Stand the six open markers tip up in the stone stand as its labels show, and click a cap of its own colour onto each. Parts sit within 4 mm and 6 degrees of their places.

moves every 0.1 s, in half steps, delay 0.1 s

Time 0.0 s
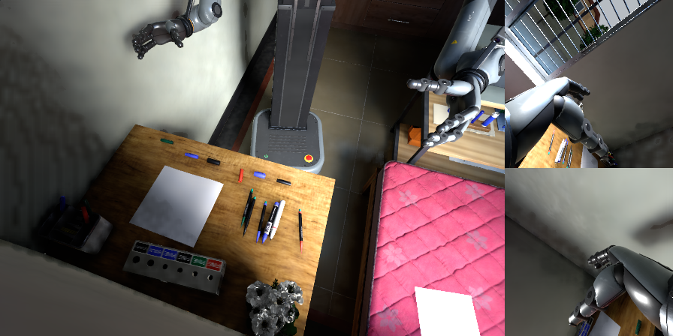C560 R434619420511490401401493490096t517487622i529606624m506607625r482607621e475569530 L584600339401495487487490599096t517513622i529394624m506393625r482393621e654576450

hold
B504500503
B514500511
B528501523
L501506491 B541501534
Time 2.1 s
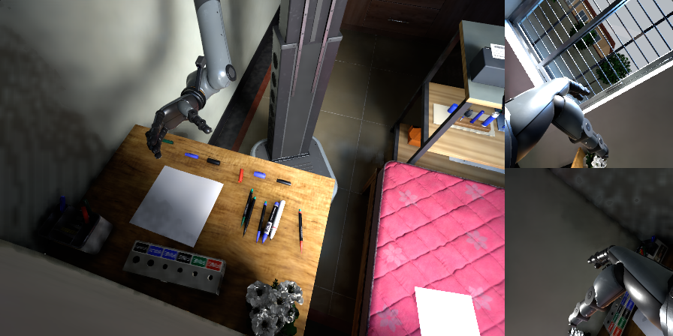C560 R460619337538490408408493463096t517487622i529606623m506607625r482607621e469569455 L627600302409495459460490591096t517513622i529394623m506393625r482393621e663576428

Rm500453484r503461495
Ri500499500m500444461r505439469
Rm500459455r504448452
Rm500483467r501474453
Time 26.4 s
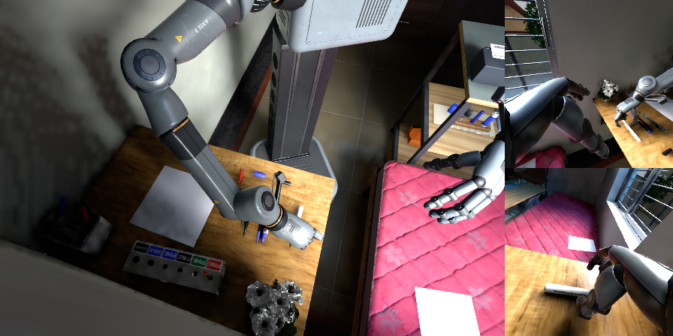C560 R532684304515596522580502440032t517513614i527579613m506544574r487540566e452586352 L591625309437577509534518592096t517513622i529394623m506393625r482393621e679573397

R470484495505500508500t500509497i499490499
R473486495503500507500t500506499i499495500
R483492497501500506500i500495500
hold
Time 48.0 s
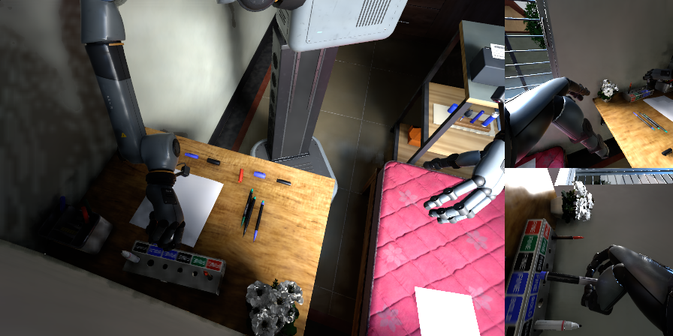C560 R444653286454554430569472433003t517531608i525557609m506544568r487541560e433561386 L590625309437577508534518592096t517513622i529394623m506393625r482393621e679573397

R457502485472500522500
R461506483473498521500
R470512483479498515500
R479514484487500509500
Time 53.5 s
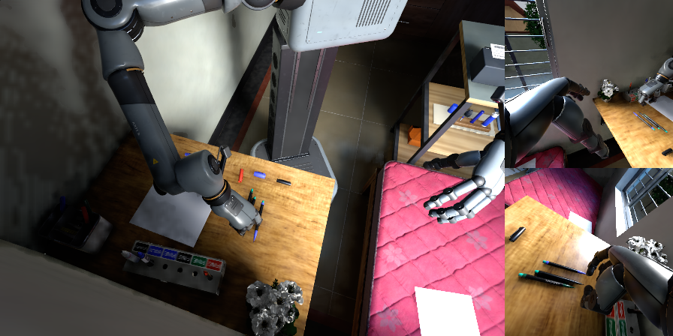C560 R493672308488599510583515447008t517529608i525564609m506543574r487540567e435577377 L590625309437577508534518592096t517513622i529394623m506393625r482393621e679573397

R543534492525498494500
R527534496514500497500
R510520499
R502506501
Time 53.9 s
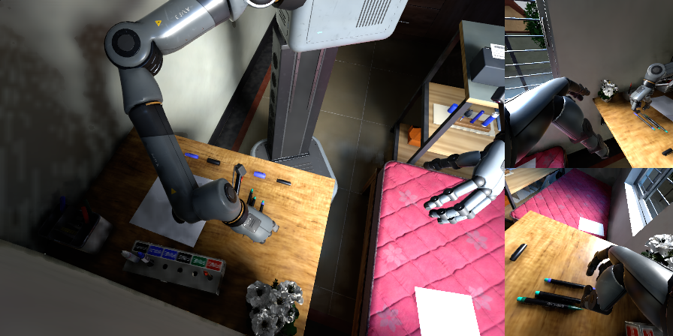C560 R503679307493596528585521451008t517529608i525564609m506543574r487540567e441590368 L591625309437577508534518592096t517513622i529394623m506393625r482393621e679573397

R500500500500500500500
R500500500
hold
hold
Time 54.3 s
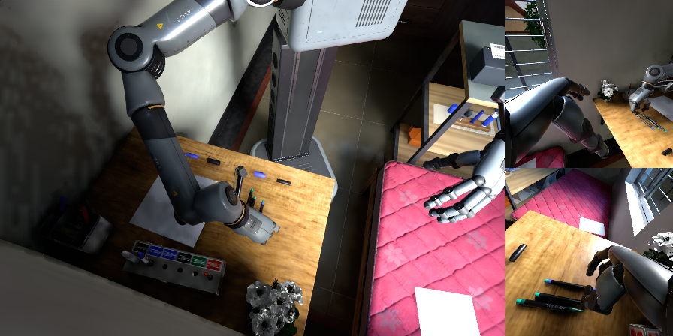C560 R503680308493595529585521451008t517529608i525564609m506543574r487540567e442591368 L590625309437577508534518592096t517513622i529394623m506393625r482393621e679573397

hold
R499526502
R498550503
R498550503
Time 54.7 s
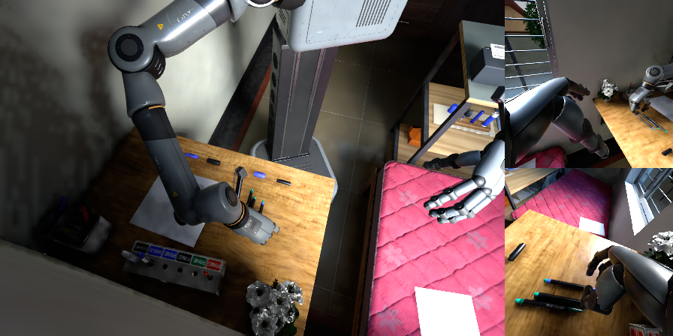C560 R503682308493596529585521451008t517529608i525564609m506543574r487540567e442592368 L590625309437577508534518592096t517513622i529394623m506393625r482393621e679573397

R497534501t501502500i500497500
R500520500t500504500i499495500
R500512500i499495500
R502506501t500503500i500495500
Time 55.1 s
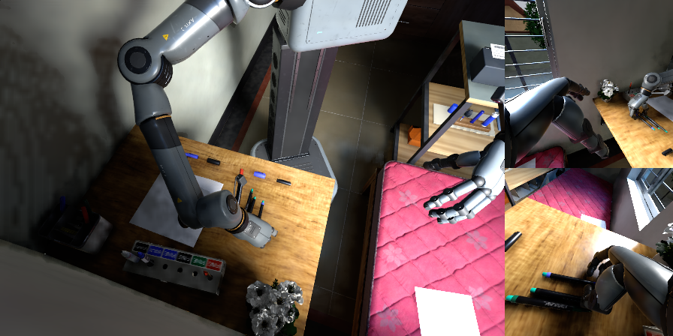C560 R502690308493595529585521451006t517530608i525561609m506543574r487540567e444597368 L590625309437577508534518592096t517513622i529394623m506393625r482393621e679573397

Rt500503499i499495500
Ri499495500
Rt500503500i499495500
Rt500499500i500501500
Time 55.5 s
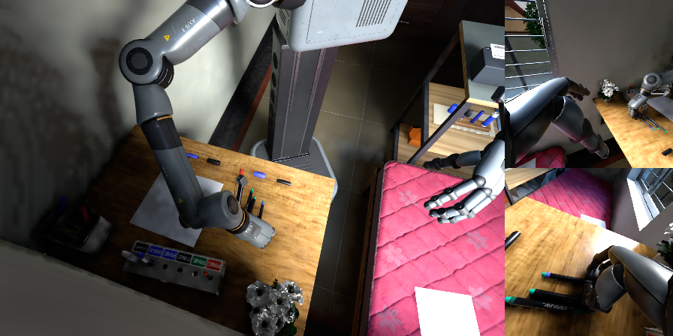C560 R503691308493596529585521451000t517534607i525554609m506543574r487540567e445597367 L591625309437577508534518592096t517513622i529394623m506393625r482393621e679573397

Rt501502499i500499499m500500499r500500499
Rt501503498i500498498m500500497r500500497
R497496501t501504498i500496498
R497486501m500500497r500500497
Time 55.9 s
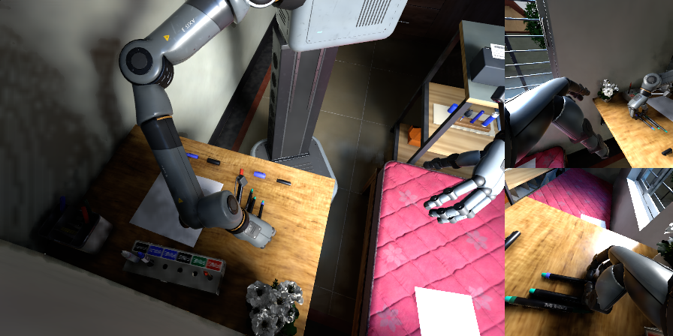C560 R503691308493596529585521451000t517534607i525554608m506544573r487540566e445597367 L590625309437577508534518592096t517513622i529394623m506393625r482393621e679573397

R500478500i500497499m500500497r500500497
R500472500498500499500t500502499i500498499m500500497r500500497
R496460500494498494500r500501498
R489452498488498490500
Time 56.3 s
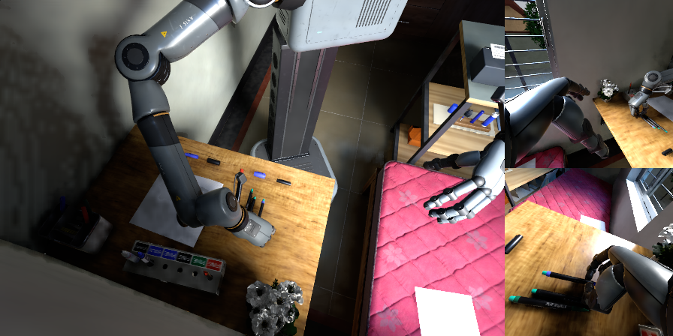C560 R502687308493596528585520451000t517534607i525554609m506544569r487540562e443594368 L590625309437577509534518592096t517513622i529394623m506393625r482393621e679573397

R481448493480498483500
R472448492476500478500
R466450490472500477500
R462452485469500478500t501503499i500497498
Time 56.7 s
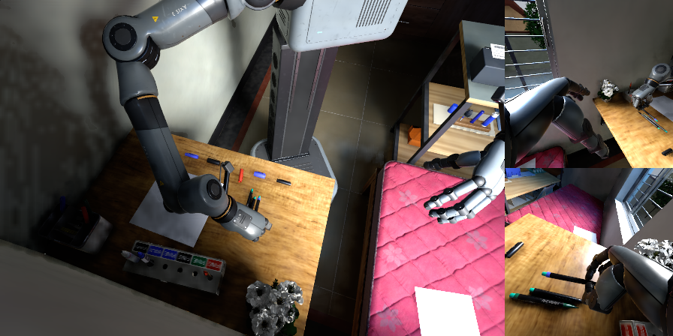C560 R499675306505599515587503451000t517534607i525554609m506544568r487541561e437589376 L590625309437577509534518592096t517513622i529394623m506393625r482393621e679573397

R457454482468500480500i500496498m500501499r500500499
R454458483469500482500t501504499m500501498
R448460481465502487500r500501498
R445462479464502494500m500500498e498528560
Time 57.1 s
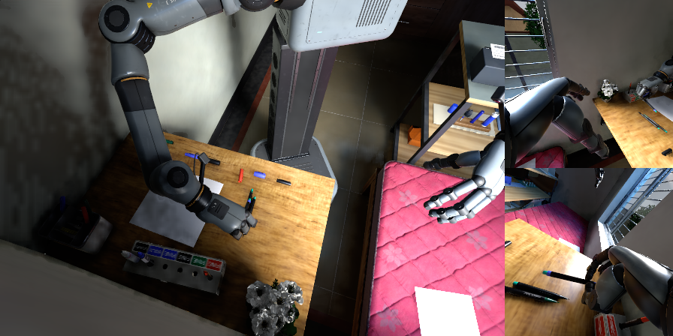C560 R491665302520598492586479453000t517534607i525554609m506544567r487541560e433588389 L590625309437577508534518592096t517513622i529394623m506393625r482393621e679573397

R442466480462502500500e501530555
R441470481464504505500e503526547
R444476481465506511500
R445480482465508514500
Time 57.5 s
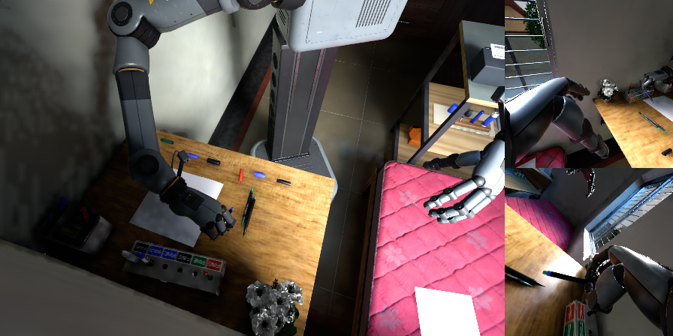C560 R478657296521591465585465460000t517534607i525554609m506544566r487542559e433594401 L590625309437577509534518592096t517513622i529394623m506393625r482393621e679573397

R450484482468510517500
R453486484469512518500t500503499i500497498
R457490485471514520500t500502499i500498499m500500501r500499501
R459494486473514521500m500500502
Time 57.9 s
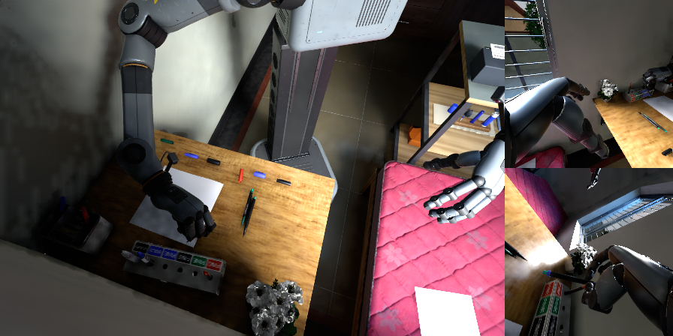C560 R467652291508581442586465463000t517534607i525554609m506544566r487542559e434599409 L590625309437577508534518592096t517513622i529394623m506393625r482393621e679573397

R459496486473516521500r500499502
R462498485473516521500m500500502
R466500486475516520500
R466500486475518520500
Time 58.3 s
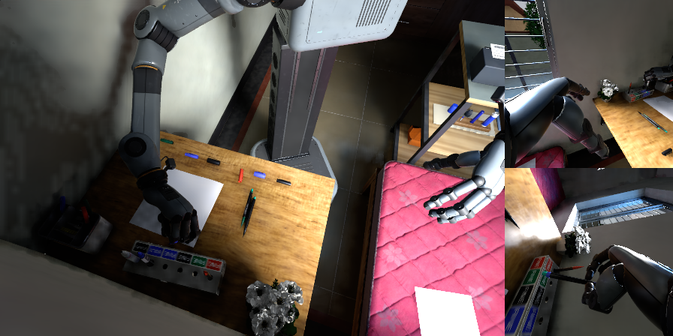C560 R457651287489567427587470460000t517534607i525554609m506544568r487541560e439608416 L590625309437577508534518592096t517513622i529394623m506393625r482393621e679573397

R467504484474518522500
R470508483476518523500
R471508482476518523500
R474512481477518521500
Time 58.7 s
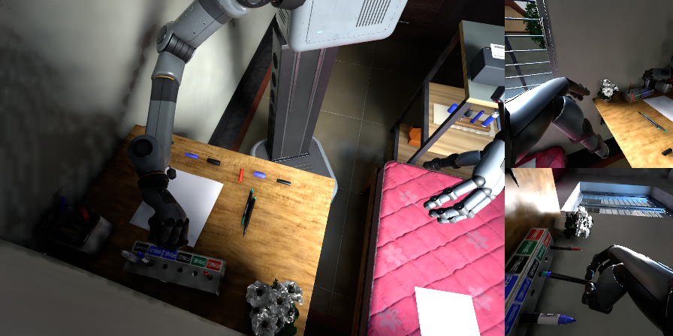C560 R449651283469549418585476453000t517534607i525554609m506544568r487541561e449620418 L590625309437577508534518592096t517513622i529394623m506393625r482393621e679573397

R480518483483514515500
R486520484491508511500
R493512489
R498502496499502502500
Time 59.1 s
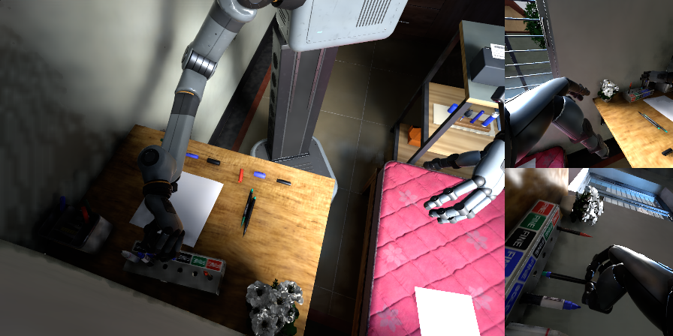C560 R444654279456534417583480448000t517534607i525554609m506544568r487541561e462632416 L591625309437577508534518592096t517513622i529394623m506393625r482393621e679573397

hold
hold
R500500500
hold
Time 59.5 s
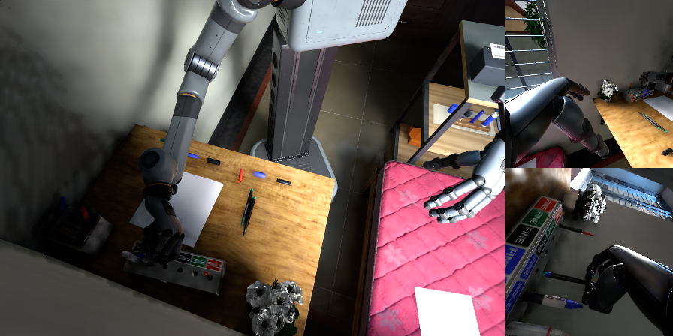C560 R443654279455533417583480447000t517534607i525554609m506544568r487541561e463633415 L590625309437577508534518592096t517513622i529394623m506393625r482393621e679573397

hold
hold
R499502502489500498500
R499506502482500498500
R500510500487500499500
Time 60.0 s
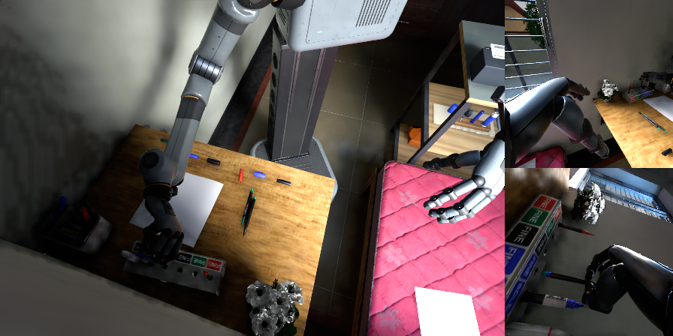C560 R443655279455529415582476448000t517534607i525554609m506544568r487541561e466635415 L590625309437577508534518592096t517513622i529394623m506393625r482393621e679573397

R500510500
R500512500
R500510500
R500514500
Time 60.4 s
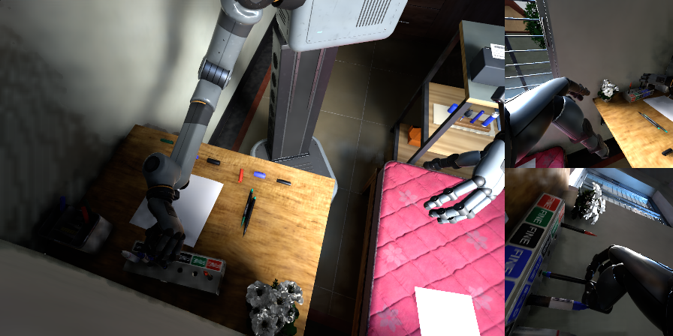C560 R443657279456526414582474450000t517534607i525554609m506544568r487541561e473638413 L590625309437577508534518592096t517513622i529394623m506393625r482393621e679573397

R500518500
R500524500
R500528500
R500528500
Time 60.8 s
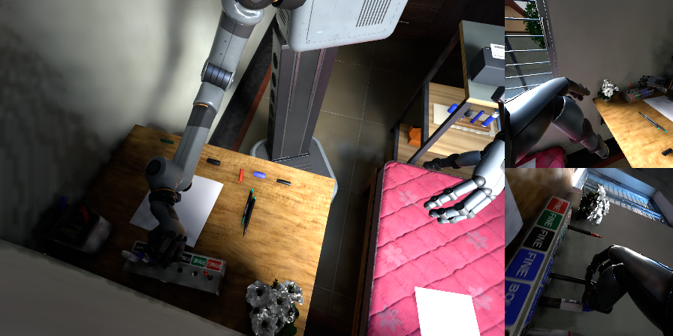C560 R443661279456526414582474449000t517534607i525554609m506544568r487541561e475639412 L591625309437577508534518592096t517513622i529394623m506393625r482393621e679573397

R500524500
R500516500
R499510502
hold
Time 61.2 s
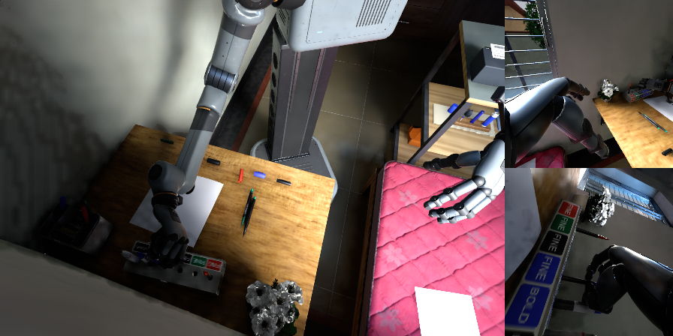C560 R443666279456526414582474450000t517534607i525554609m506544568r487541561e477640410 L590625309437577508534518592096t517513622i529394623m506393625r482393621e679573397

R500502500
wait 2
R500502500t501501500
Rt500501500i500499500
R501502503t500499500i500501500
